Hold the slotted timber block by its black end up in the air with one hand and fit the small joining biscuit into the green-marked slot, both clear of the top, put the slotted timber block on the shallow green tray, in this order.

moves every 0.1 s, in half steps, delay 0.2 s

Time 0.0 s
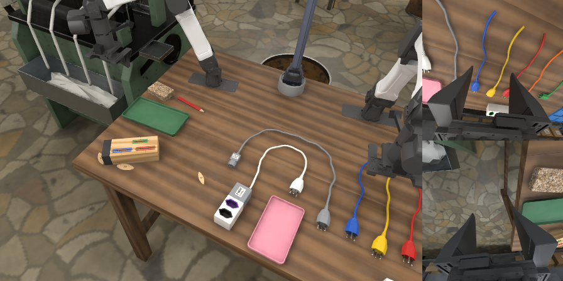C548 R413671503499600501594501467075 L615672380501600503595500468075

hold
R497500480500498500500 L495502496498504501500
R491500449498492501495 L485502494492512503495
R489500413498488501500 L476506488488522504500
R493502382498484501497 L466506488485530506500
R501506366498482501500 L463504488482534506500
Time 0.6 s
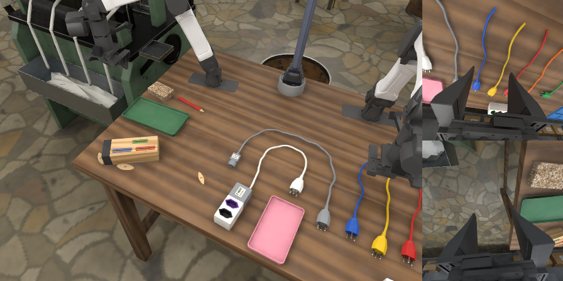C548 R412671497499600500596501470070 L614672379500600500593500464070

R510508364497482502496 L463502488480534507495
R518508365497484500500 L462500486479534509500
R528508365497484500500 L460498487480534507497
R541508366497484500500 L459496489479532506500
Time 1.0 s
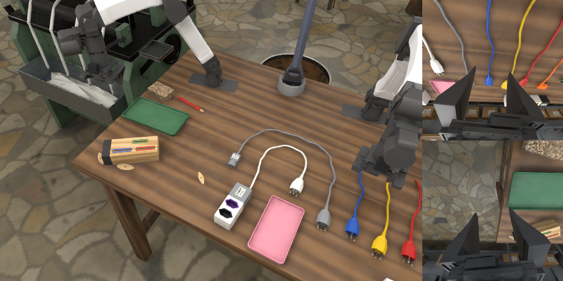C548 R413671472497600498598503482063 L607674376495599490583499444065

R554510369497484500495 L454496489479532506497
R562510373497484500500 L456494491479534506500
R568512378497484500497 L457494490479534506497
R575512388499484498500 L458492491479534506500
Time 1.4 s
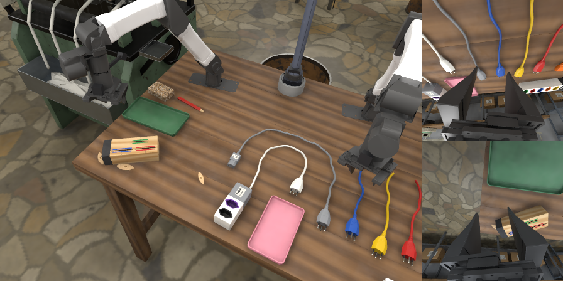C548 R420672447496600495600504493058 L599675374487597480569494428059

R583512391498484497497 L458488491478532507497
R593512397498484497500 L454486492478534507500
R599514405498484497497 L451486495476534505497
R605514413499484498500 L449486496478532504500
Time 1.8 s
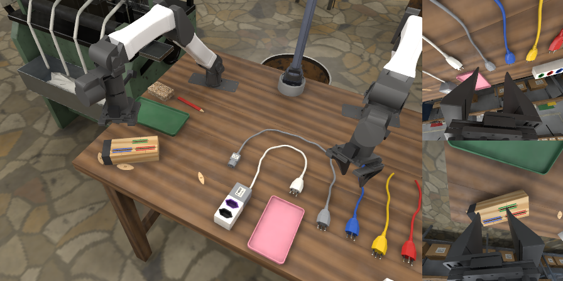C548 R435674425496600492600504504052 L591674372479593471553486416053

R608516418499484498500 L449486499478532504500
R612516425498484497500 L452484499476532505500
R612518430498486497495 L452482504476532505490
R619518435499486498500 L451478505476532505500
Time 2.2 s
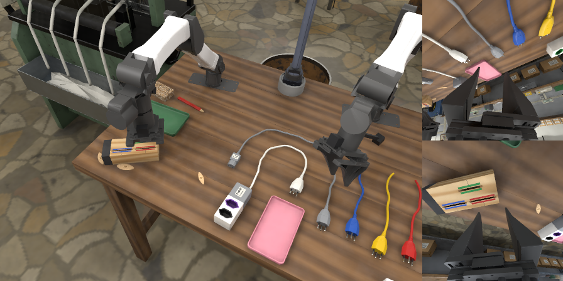C548 R455676408498599490599504515049 L581672370469588464534475410050

R627520439500486497490 L448476504475532507500
R624528448502486496500 L449474506475530507500
R611540454502488496500 L450474510475530507500
R584550461503492498500 L453474511476528505500
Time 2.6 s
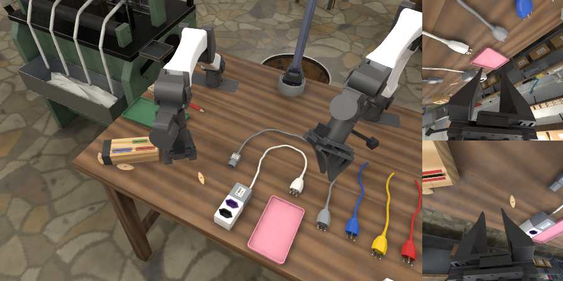C548 R478678396501599488597502525034 L572669371458581458517461409040

R551554474504496499500 L463478511481524505500
R526544485 L475482507487516502500
R512526493
hold
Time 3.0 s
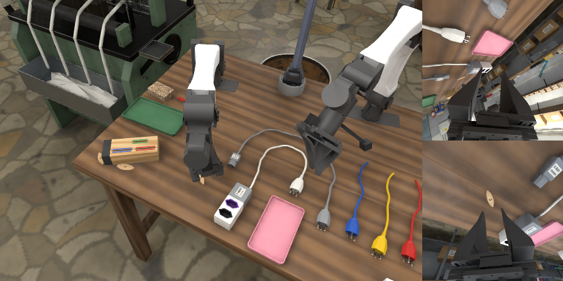C548 R491686389503599489595501530034 L564666372449574455503450413040

hold
R500516500506500501500
R494524502509498506500
R490532503512494509496
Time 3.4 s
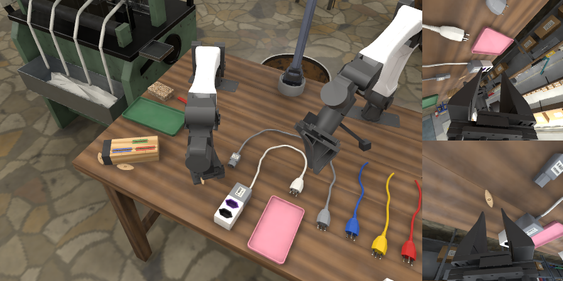C548 R492687388503599488595501530034 L564665372449574456502449414040

R491530502509492508500
R496522498504494505500
R499514498500498503500
R500516500
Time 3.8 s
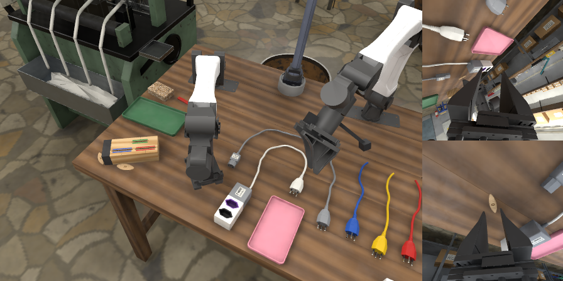C548 R490691389499600494594503533030 L563665372449574456502449414040

R500510503
R500496497498498501497
R502490496497498502497
hold
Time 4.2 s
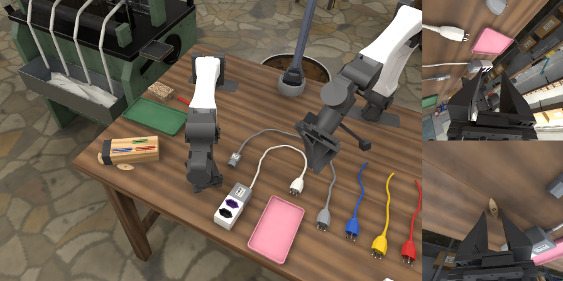C548 R490695389498600495594503533029 L563665372449574456502449414040

hold
hold
R506494495496496501500
R511498492491496502497
R509508496
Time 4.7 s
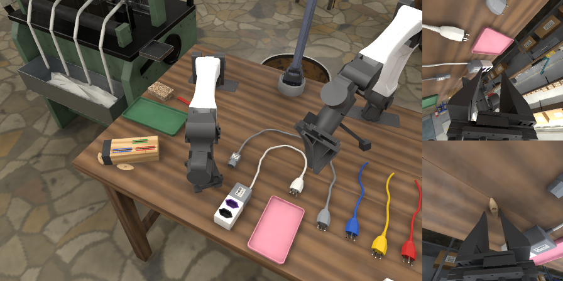C548 R490695389498600494594504533027 L563665372449574456502449414040

R505516496494498502497
R503516498
R502516496497498500497
R503516498500498500500
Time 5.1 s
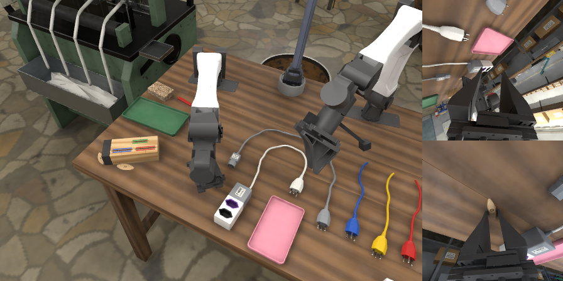C548 R491696388497600491594506534021 L563665372449574456502449414040

R502516496500498500497
R500516497
R502516496500498500497
hold
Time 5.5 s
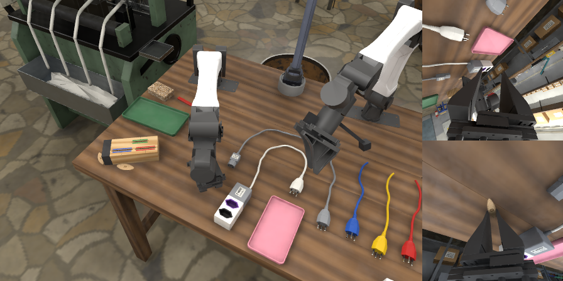C548 R491696388498600491594505534015 L563665372449574456502449414040

R500512497 L494492505497504502500
R502496499 L474494509488514501500
R504474505 L449496516478526501500
R506442511497500500500 L428498527471540502500
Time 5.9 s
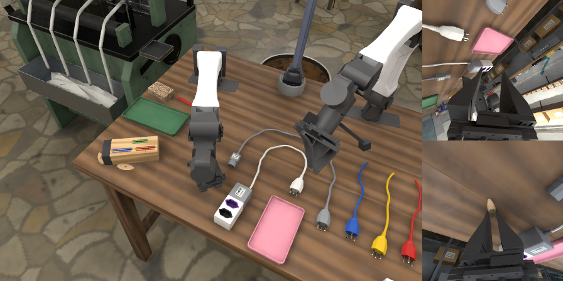C548 R492696388498600490594505534014 L563665372448573456501448414040

R508410511490504497500 L415500537466546501500
R511374512480510493500 L412502547460548500500
R515352514470516487500 L414504555458550501497
R519346521467520483500 L422506562460548500500
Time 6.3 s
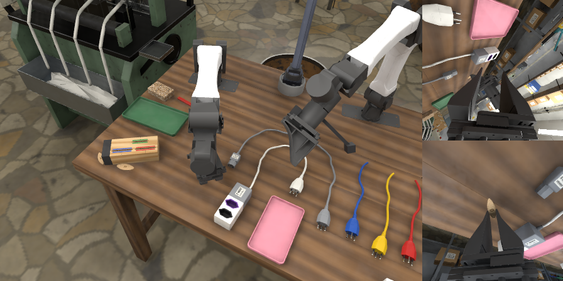C548 R492688391499600491595504532014 L549665378436564457481433429040

R515356536469524476500 L425506570460548500497
R516388551479530469500 L431502578458546501500
R520426560488536461500 L435500582457544503497
R524492552509538458500 L441498588456544505500
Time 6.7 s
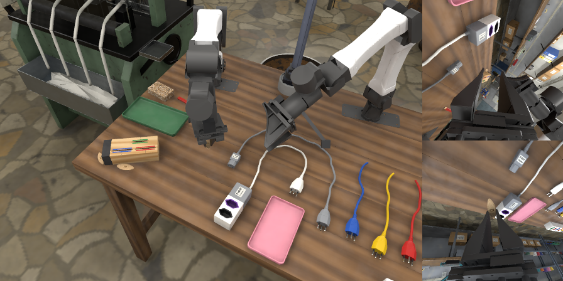C548 R495660395509595469598497519014 L534663390422551464464416460034

R524548542523536457500 L442498589455542507497
R522576526529530463500 L435504580459536506500
R517568522527524472500 L427514563468528504497
R511540512518514484500 L435522534482516503500
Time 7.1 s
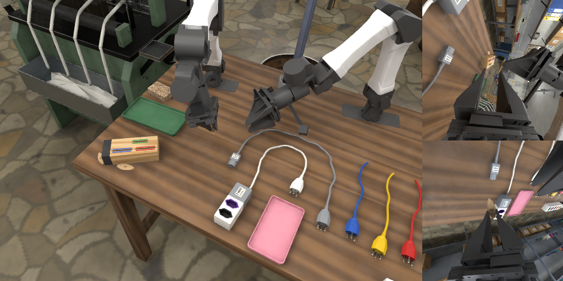C548 R500660405526592472595471494014 L522661406411537474462408497028

L444518510491508502497
L463504501
L479496499
hold
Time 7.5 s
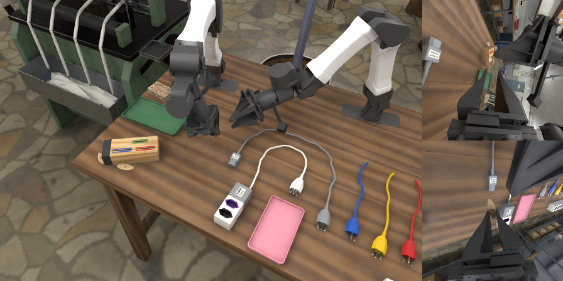C548 R502666407533592477592463484014 L511665412408535479463408511022

hold
L490508490503504498500
L486516478507506492500
L480518480507506492500
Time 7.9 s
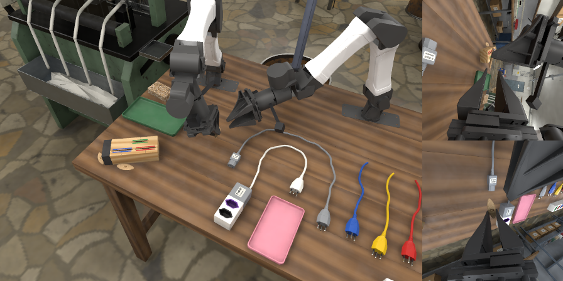C548 R502666407533592477592464484014 L510665411408534479463408511022

L478514484504504495500
L480512490
L484510495500500497500
L489510496
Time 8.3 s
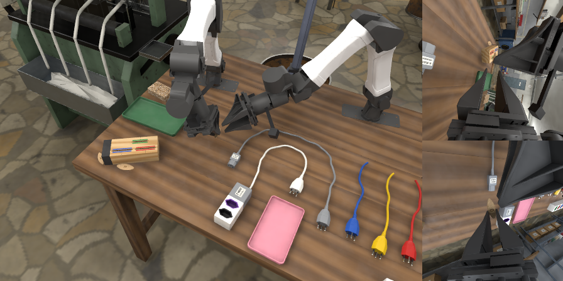C548 R502666407533592477592464484014 L507667409409538484461408509022

hold
hold
hold
L494508495500500497497
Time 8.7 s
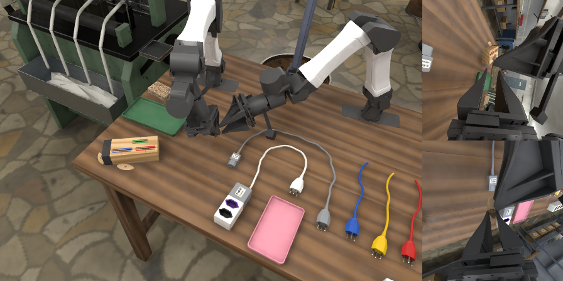C548 R502666407533592477592464484014 L505667408409538484460409509022

L491510492
L491510492
L494508492
hold
hold
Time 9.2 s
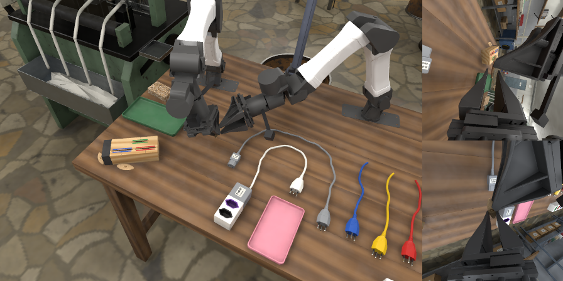C548 R502666407533592477592464484014 L504668408409538484460409509019

hold
L498508497502500499481
hold
hold
hold
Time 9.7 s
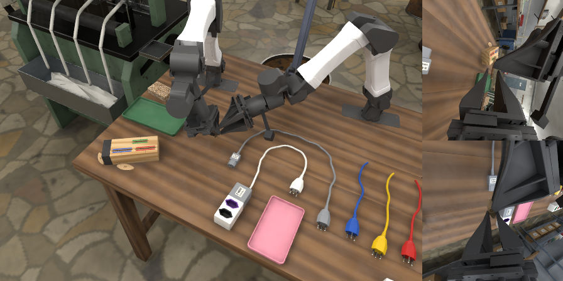C548 R502666407533592477592464484014 L504668408409538484460409509008

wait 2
R501510502503502498511
hold
R498510501
hold
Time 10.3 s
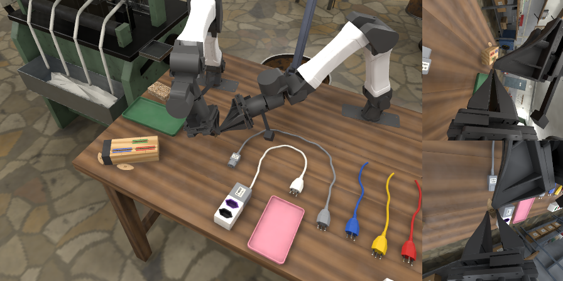C548 R502666407533592477592463484024 L504668408409538484460409509003

R499504496 L510502497
R498500487 L533492500
R478498474503508500505 L556484500513494500500
R451498465504520505500 L562478496532484503500
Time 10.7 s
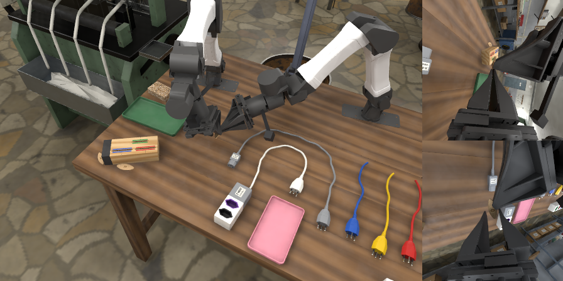C548 R502666407533592478592463484025 L505668407409538484460409508003

R422502467507534510506 L549480488549476505500
R402508474508542511500 L531490484559470508500
R395514481508546514506 L518502484563468507500
R396516489508548514500 L509502486563468507500
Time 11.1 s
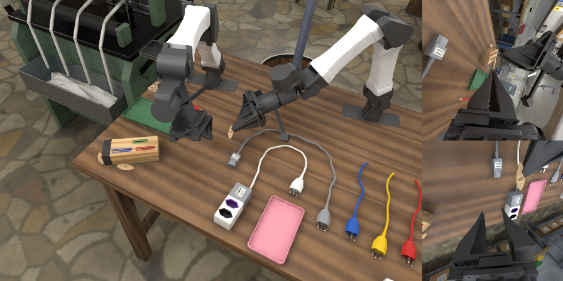C548 R491665401526594476590468469036 L515666406410541483462409482003

R395516494508548514506 L506492485562466508500
R393514498507548512500 L503490488560466510500
R391512505507548512506 L501492492560466510500
R390514511507548512500 L502494493562464508500
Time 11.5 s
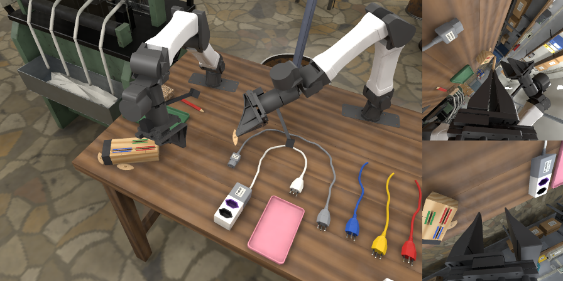C548 R471667398509596474578477442048 L517668404413545481474425439003

R391514515507548512506 L504496495562464508500
R395514520507546512500 L503498498562464508500
R395512524506546511506 L503498500563464507500
R396514529506546511500 L501496502560464507500
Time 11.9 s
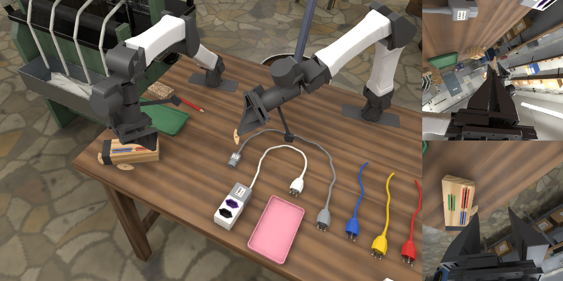C548 R451669400492597476558485420060 L518666403414547479497455411003

R397516533506548511509 L501492502560462507500
R397516536506548511500 L501488502562462508500
R406526539507542510500 L500484500560460510500
R422542539511536504500 L499482498557460509500
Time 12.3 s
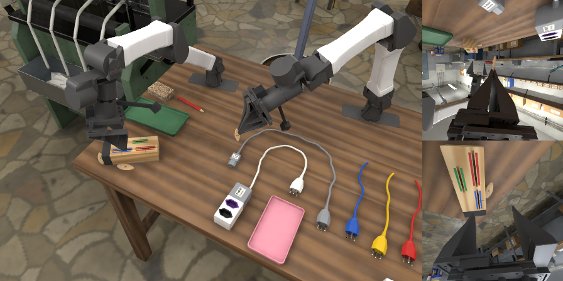C548 R431670405477596483532491406075 L518664404417551478522495403003

R448558534513526498500 L497482500553464507500
R473556521511516494500 L497486500545470506500
R491544514510508493500 L497492500531478504500
R498520507
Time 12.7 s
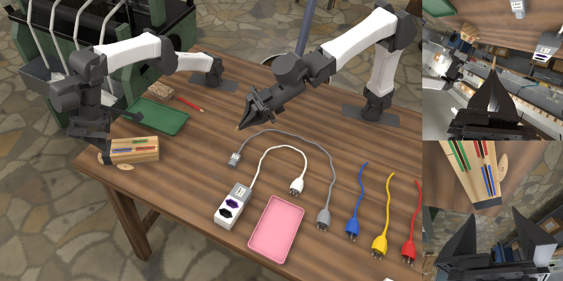C548 R417677411471596492513496401075 L518660405419554477545531416003

hold
hold
hold
R495504504506498505500
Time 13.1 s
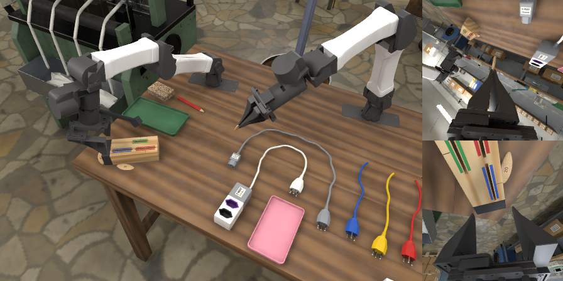C548 R417681412474596496511499401075 L518659405420555477549539422003

R492508503511494512500
R490504503
R494502502502496506500
R498500501500498503500
hold
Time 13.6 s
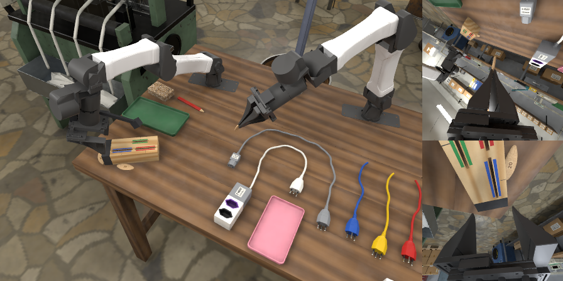C548 R416681412469595499513503401075 L518659405420555477549539422003

hold
R496482495
R499486498
R501500502498500501500
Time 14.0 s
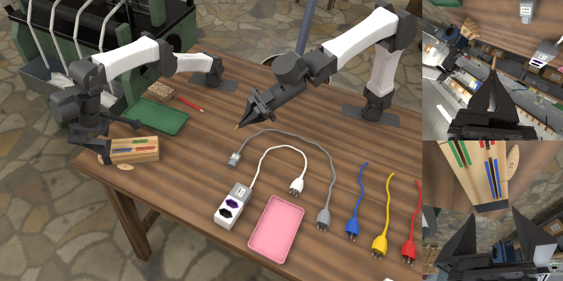C548 R416683413470595500513504401075 L518659405420555477549539422003

R500512500498502501500
R497524500498500501500
R493528500
R494522499
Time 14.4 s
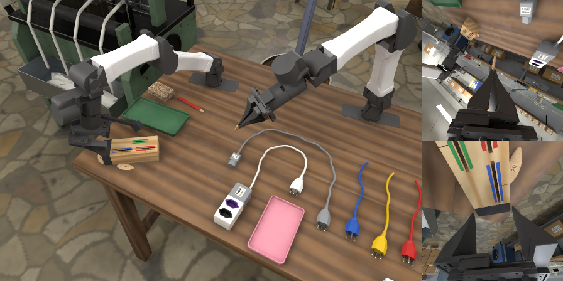C548 R416685413470595501513505401075 L518659405420555477549539422003

R497514500497500502460
R497502500497500502460
R496494501497500502460
R496494501497500502490
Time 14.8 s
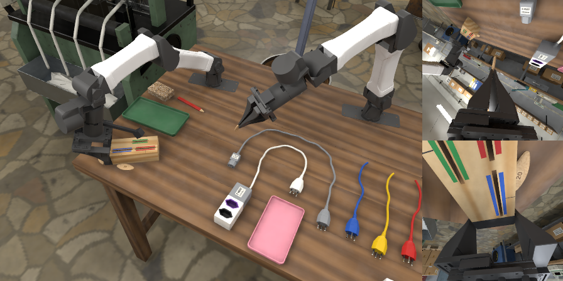C548 R416692413471596501513505401067 L518659405420555477549539422003

R497494500498500501490
R497494500498500501490
hold
hold
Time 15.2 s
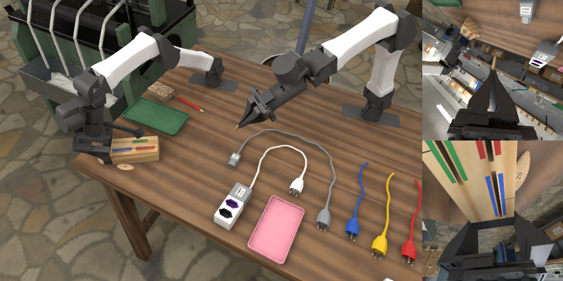C548 R416693413470596500513504401068 L518659405420555477549539422003

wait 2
R500480500
R506466501
R515448506498504501500
R529432508497510502500
R556424510492526503500
R582428515491540504500
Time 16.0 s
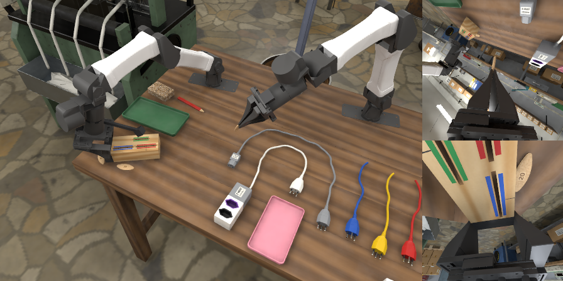C548 R418690415471596503511506401068 L518659405420555477549539422003

R597448525492550503500
R591474531492550503500
R573502530494540505500
R554520524495528504500
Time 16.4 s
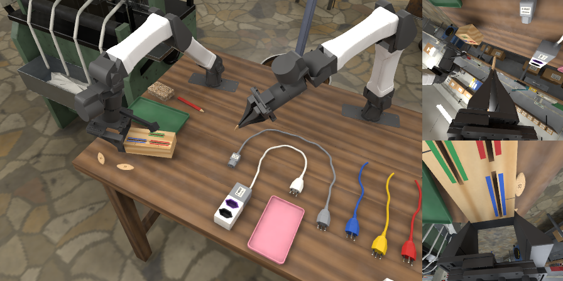C548 R432683419471595509484505401068 L518659405420555477549539422003

R532526513495516504500
R521522504
R512512499
R509504496
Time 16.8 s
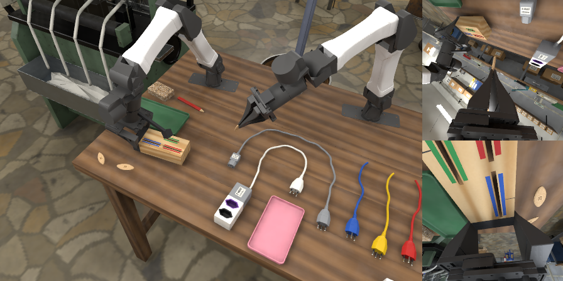C548 R441691424472595515467505406068 L518659405420555477549539422003

R508502497
hold
hold
R506498498497500500510
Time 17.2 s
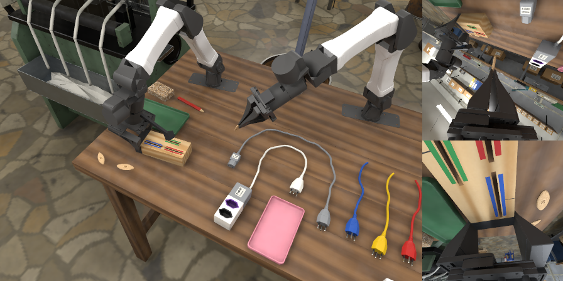C548 R442693424471595513467503406068 L518659405420555477549539422003

hold
hold
R505496496498500501500
R505496496497500500500
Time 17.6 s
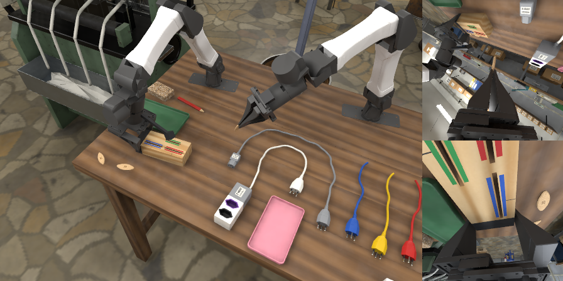C548 R442693424471595512467502406075 L518659405420555477549539422003

R503500498495502486500
R504506499491502472500
R503504498488502461500
R500502497486502455500
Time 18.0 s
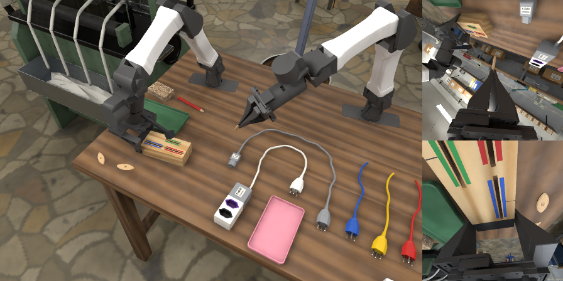C548 R443693424477597511467502406075 L518659405420555477549539422003

R502500499484502452500
R501502502484502449500
R501504502484502449500
R500506500484502452500
